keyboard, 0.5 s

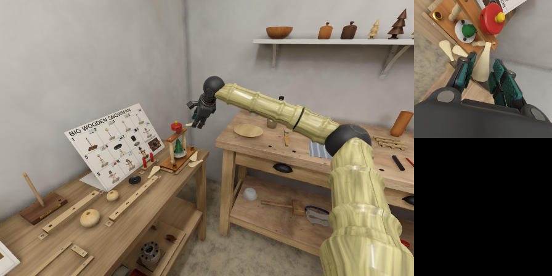R -48 358 835, -33 82 47, -1 -50 86, 38. Base. Head -31 28. Camera 1415, 0 48 88, 100 0 0

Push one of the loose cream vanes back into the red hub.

> a6 f4 s1 q1 x10
